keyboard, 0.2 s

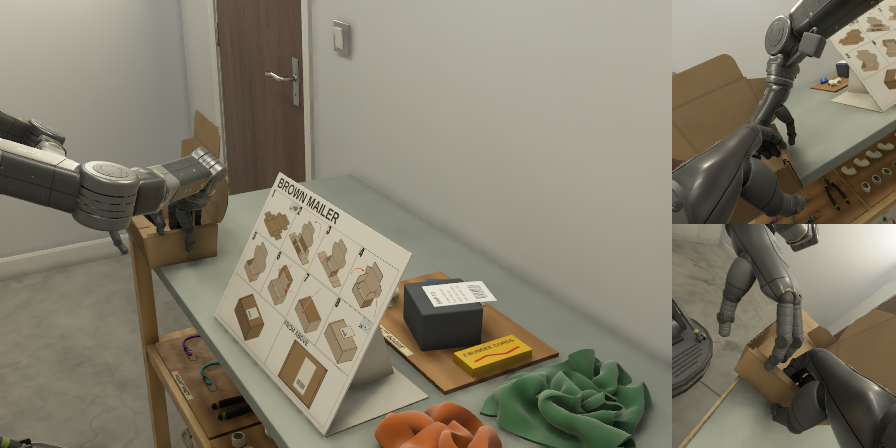R -336 706 1558, 0 100 1, -55 -1 84, 26, tips 15 26 124, 21 67 126, 4 67 125, -13 67 122, -27 69 109. L -420 681 1527, 40 90 -15, -88 33 -34, 69, tips 15 -5 125, 22 -91 125, 4 -88 125, -13 -89 121, -27 -89 109. Base. Camera 1571, 0 39 92, 100 1 0

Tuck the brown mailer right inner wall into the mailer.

R> x1 index 0 -1 0 little 0 -1 0 L> x15 index 0 -3 1 ring 0 1 0
